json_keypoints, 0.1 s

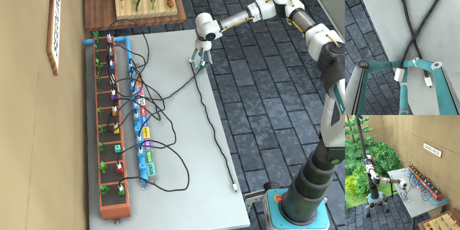R 490 -603 814, 0 0 -100, 75 -66 0, 0, tips 0 -5 195, 2 -1 194, 0 5 194. Base. Camera 652 889 2294, -1 -62 -78, -100 1 0
{"arm": {"points": [489.4, -603.2, 934.4, 482.3, -596.1, 814.4, 497.3, -609.4, 814.4], "thumb": [0.0, -5.3, 195.4], "index": [2.1, -0.6, 194.0], "middle": [-0.5, 4.9, 194.5]}, "base": [0.0, 0.0, 0.000]}

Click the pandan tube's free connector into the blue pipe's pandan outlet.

{"arm": {"points": [490.4, -602.7, 934.1, 478.2, -593.0, 814.2, 501.1, -613.3, 814.1], "thumb": [0.0, -15.2, 199.0], "index": [11.0, 6.7, 198.9], "middle": [-6.5, 3.9, 199.5]}}
